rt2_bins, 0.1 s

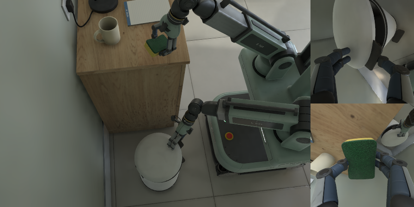R 585 -158 889, 37 1 -93, -47 86 -18, 48, tips 0 -34 146, 12 31 147, -12 31 147. L 534 108 437, 40 41 -82, -65 -51 -57, 56, tips 0 37 145, 12 -36 147, -12 -36 147. Camera 656 497 1735, -3 -43 -90, -99 11 -2

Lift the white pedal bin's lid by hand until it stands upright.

0 128 128 128 128 128 128 186 128 128 128 128 128 128 128 128 128 135 131 143 123 133 121 150 128 128 128 128 128 127 128 128 127
